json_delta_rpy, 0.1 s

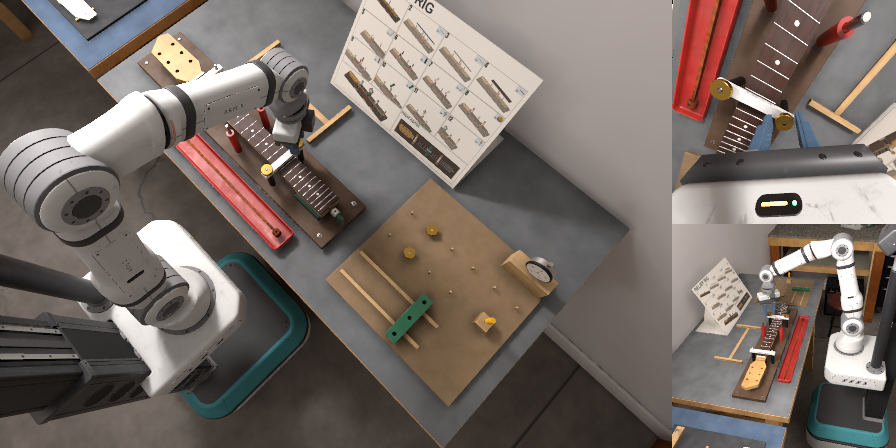R 493 29 92, 0 0 -100, 82 57 0, 32. Camera 251 -363 891, 20 23 -95, 72 -70 -2

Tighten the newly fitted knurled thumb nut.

{"arm": {"position": {"x": 0.4, "y": -0.6, "z": -0.1}, "rotation": {"roll": -0.1, "pitch": 0.0, "yaw": 2.9}, "grip": 0.00}}
